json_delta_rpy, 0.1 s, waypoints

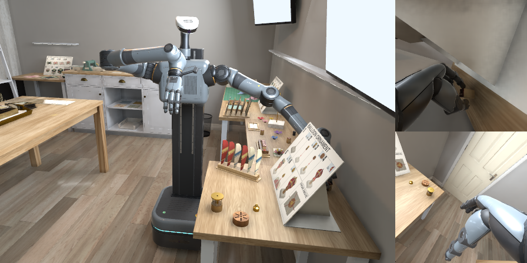R 504 39 324, 0 0 -100, 100 0 0, 96, tips 17 -13 122, 29 106 123, 6 107 125, -18 107 121. L 558 723 33, 33 38 -86, -90 41 -16, 15, tips 17 -23 123, 25 -66 125, 6 -43 74, -13 -40 66. Base. Camera 1653 262 632, -94 -10 -34, -12 99 2

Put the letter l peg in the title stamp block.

{"right": {"position": {"x": -0.1, "y": 0.1, "z": 0.4}}, "left": {"position": {"x": -0.3, "y": -0.1, "z": 0.6}, "grip": 0.09, "thumb": {"thumb_x": 0.0, "thumb_y": -3.0, "thumb_z": 0.0}, "index": {"index_x": -1.2, "index_y": 6.7, "index_z": 0.0}, "middle": {"middle_x": 0.0, "middle_y": 0.0, "middle_z": 0.1}, "ring": {"ring_x": -0.3, "ring_y": -0.8, "ring_z": -0.8}}, "base": {"forward": 0.2, "left": 0.0, "turn_left": 0.1}}
